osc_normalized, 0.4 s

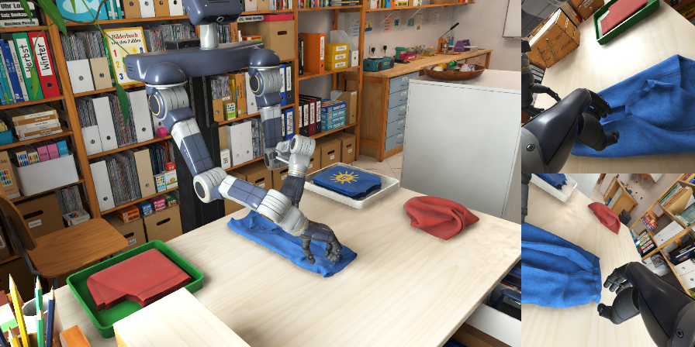R 631 -98 66, 5 9 -99, 40 91 11, 32, tips 15 23 124, 21 71 125, 4 71 125, -13 70 122, -28 73 109. L 405 8 71, -4 14 -99, -27 95 14, 34, tips 15 -22 124, 21 -71 125, 4 -71 125, -13 -71 122, -27 -74 109. Base. Camera 1236 -836 717, -69 61 -38, 68 74 -5

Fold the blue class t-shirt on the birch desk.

[0.000, 0.000, 0.000, 0.000, 0.000, 0.000, 0.33, 0.000, 0.000, 0.000, 0.000, 0.000, 0.000, 0.000, 0.000, 0.000, 0.000, 0.000, 0.000, 0.000, 0.000, 0.000, 0.291, 0.223, -0.025, 0.088, 0.031, 0.035, 0.29, 0.000, 0.000, 0.000, 0.000, 0.000, 0.000, 0.000, 0.000, 0.000, 0.000, 0.000, 0.000, 0.000, 0.000, 0.000, 0.000, 0.000, 0.000]
